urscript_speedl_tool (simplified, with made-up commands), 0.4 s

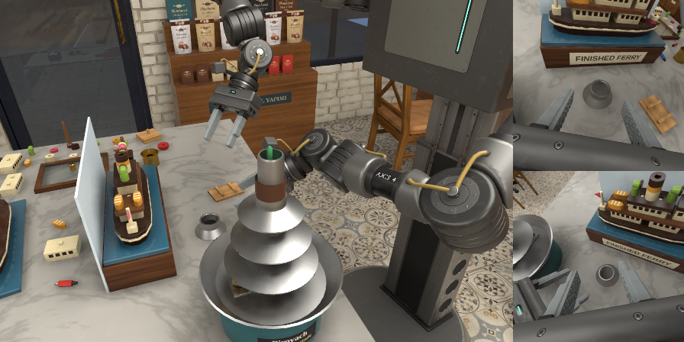R -94 382 761, -41 71 -58, -81 0 59, 55. L -43 496 699, -83 56 5, 6 0 100, 69. Base. Camera 615, -1 53 85, 100 2 0

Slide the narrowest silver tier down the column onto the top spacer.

right: speedl(in_tool([-0.134, 0.228, -0.009, -0.06, -0.13, 0.07]), a=5)
right: rq_move(128)
left: speedl(in_tool([-0.006, 0.019, 0.134, 0.11, -0.04, -0.05]), a=5)
left: rq_move(96)
set_base([0.000, 0.000, 0.000])
